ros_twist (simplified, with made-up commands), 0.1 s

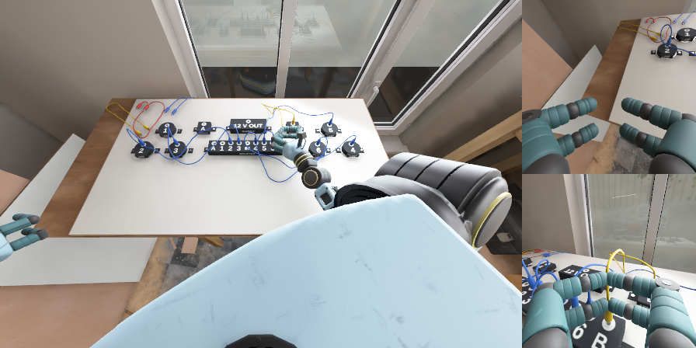R 447 -315 103, 99 -9 -5, -9 -100 0, 0, tips 19 -7 109, 19 3 109, -19 5 108, -19 -7 108. L 460 395 182, 78 0 -62, -18 -95 -23, 26, tips 19 21 109, 19 -21 109, -19 -21 109, -19 21 109. Base. Head -30 61. Camera 107 -32 575, 41 -24 -88, -51 -86 0

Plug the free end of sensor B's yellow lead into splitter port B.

right_twist: {linear: {x: 0.000, y: 0.000, z: 0.000}, angular: {x: 0.00, y: 0.00, z: 0.00}}
right_gripper: {position: 0.001}
right_thumb: {thumb_x: 0.000, thumb_y: 0.000, thumb_z: 0.000}
right_index: {index_x: 0.000, index_y: 0.000, index_z: 0.000}
right_middle: {middle_x: 0.000, middle_y: 0.000, middle_z: 0.000}
right_ring: {ring_x: 0.000, ring_y: 0.000, ring_z: 0.000}
left_twist: {linear: {x: 0.000, y: 0.000, z: 0.000}, angular: {x: 0.00, y: 0.00, z: 0.00}}
left_gripper: {position: 0.025}
left_thumb: {thumb_x: 0.000, thumb_y: 0.000, thumb_z: 0.000}
left_index: {index_x: 0.000, index_y: 0.000, index_z: 0.000}
left_middle: {middle_x: 0.000, middle_y: 0.000, middle_z: 0.000}
left_ring: {ring_x: 0.000, ring_y: 0.000, ring_z: 0.000}
cmd_vel: {linear: {x: 0.000, y: 0.000}, angular: {z: 0.00}}
head: {pan: 0.00, tilt: 0.00}
